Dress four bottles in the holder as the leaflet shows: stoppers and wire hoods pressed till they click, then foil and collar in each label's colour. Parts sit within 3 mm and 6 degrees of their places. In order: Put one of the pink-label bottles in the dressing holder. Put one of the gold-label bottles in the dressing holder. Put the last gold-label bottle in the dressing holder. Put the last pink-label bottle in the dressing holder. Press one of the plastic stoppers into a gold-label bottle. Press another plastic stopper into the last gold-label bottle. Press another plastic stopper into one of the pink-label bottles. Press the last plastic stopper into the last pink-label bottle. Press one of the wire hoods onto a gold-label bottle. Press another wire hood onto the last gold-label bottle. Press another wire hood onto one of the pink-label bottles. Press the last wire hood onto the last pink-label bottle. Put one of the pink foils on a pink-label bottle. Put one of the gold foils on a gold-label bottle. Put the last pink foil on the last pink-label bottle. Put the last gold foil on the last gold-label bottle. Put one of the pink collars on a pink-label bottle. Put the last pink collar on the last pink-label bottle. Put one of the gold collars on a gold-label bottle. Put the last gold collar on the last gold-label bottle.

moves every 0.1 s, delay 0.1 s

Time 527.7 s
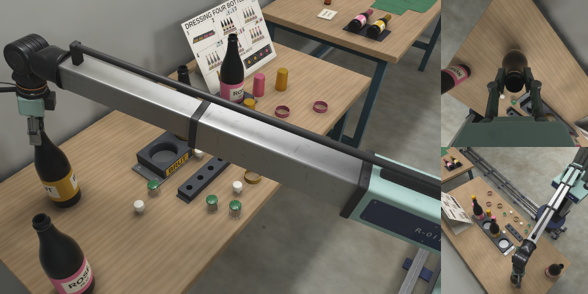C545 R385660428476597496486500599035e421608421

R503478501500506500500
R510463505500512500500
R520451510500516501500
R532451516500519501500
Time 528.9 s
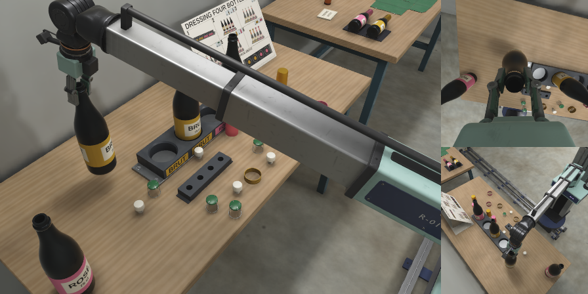C545 R416640445479597511548500588035e450590427

R543485522500522500500
R543486522501522500500
R543486522500522500500
R544486522500522500500
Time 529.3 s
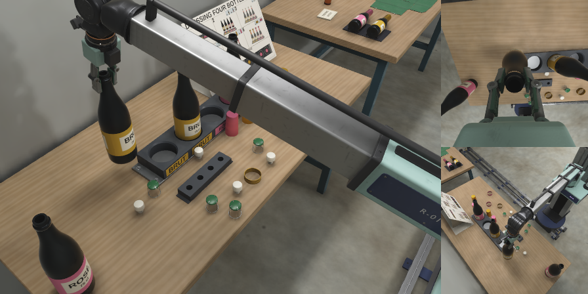C545 R431637453483597517570500571035e462588431

R546485522500522500500
R546488523501521500500
R545494522501520500500
R538507518500519500500
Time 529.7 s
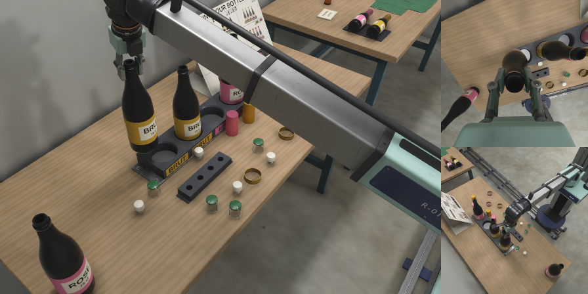C545 R446634462488597521586500551035e474586436

R529518513500517500500
R517522507500513500500
R509518503500509500500
R504509500500505500500
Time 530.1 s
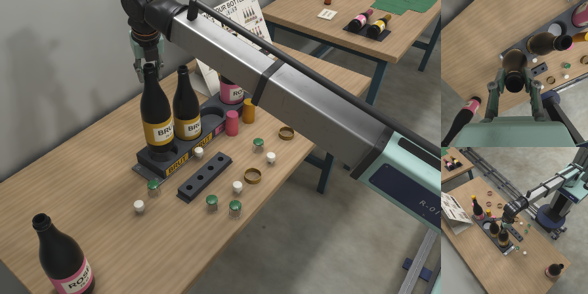C545 R454643466492597523594500535035e479593438

hold
hold
hold
hold
hold
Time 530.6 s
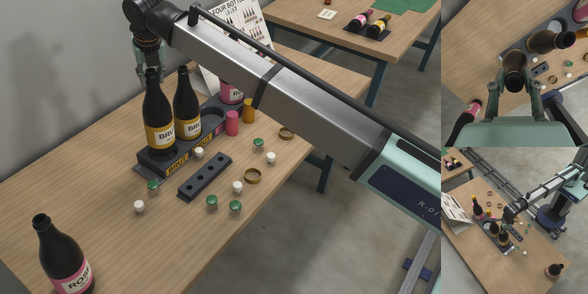C545 R454645466492597523594500533035e479595439

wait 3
R501493498
hold
R502493498
hold
hold
R501494499
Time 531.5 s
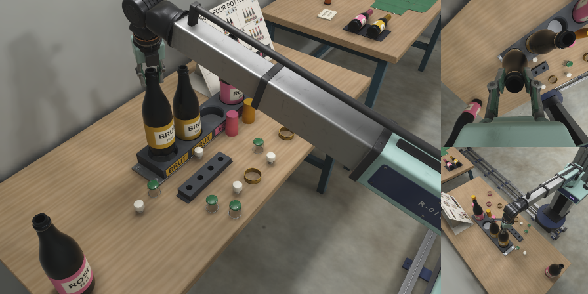C545 R454644465492597523594500533035e479595438

R501495499
R501503498
R501512497
R501520497
R501523498
